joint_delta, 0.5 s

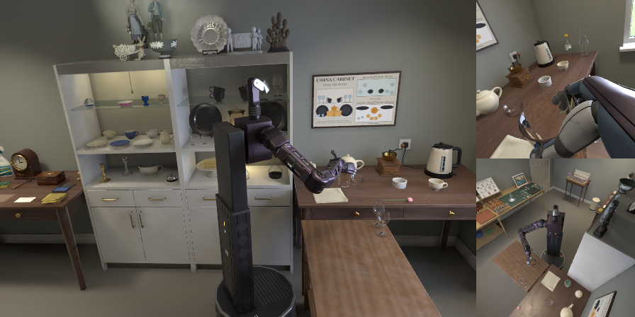R joints 19 61 -34 115 40 -31 90, 512 -181 1057, 29 76 -58, 93 -36 0, 64, tips 13 0 105, 17 77 106, 3 76 105, -11 75 102, -23 87 86. Torso joints 796. Base. Camera -666 -1552 1790, 34 87 -35, 92 -38 -6

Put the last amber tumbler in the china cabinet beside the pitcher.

R767431364548779384300485t500532498i500487501m500488499r500492500l500500500 T501 B500500500
